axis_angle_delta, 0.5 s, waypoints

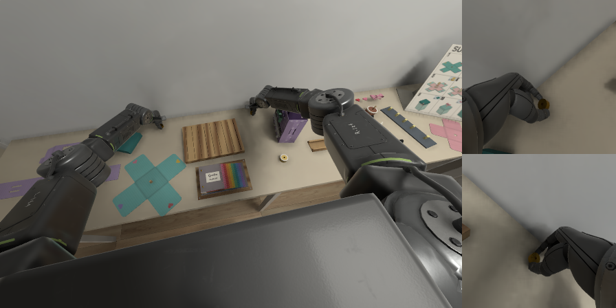R 693 -251 813, 0 0 -100, 100 -1 0, 9, tips 13 24 105, 13 55 106, 5 36 62, -8 34 56, -18 33 50. L 699 231 813, 0 0 -100, -100 0 0, 11, tips 12 -23 105, 13 -57 106, 5 -37 62, -8 -34 55, -18 -33 50. Base. Head -12 60. Camera 120 -14 1420, 49 -10 -87, -20 -98 0

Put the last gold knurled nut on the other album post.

right position: 0.0 0.0 -0.1; gripper: 0.0; thumb: 0.1 1.4 -0.5; index: 0.2 -1.5 -0.5; middle: 0.0 0.0 -0.3; ring: 0.0 0.0 -0.3; little: 0.1 0.0 -0.2
left position: 0.0 0.1 -0.2; rotation: 0.55 0.81 0.20 0.1; gripper: 0.0; thumb: 0.1 -1.2 -0.4; index: 0.2 1.3 -0.3; middle: 0.0 0.0 -0.2; ring: 0.0 0.0 -0.2; little: 0.0 0.0 -0.2
base: 0.0 0.0 0.0
head: -0.1 0.0
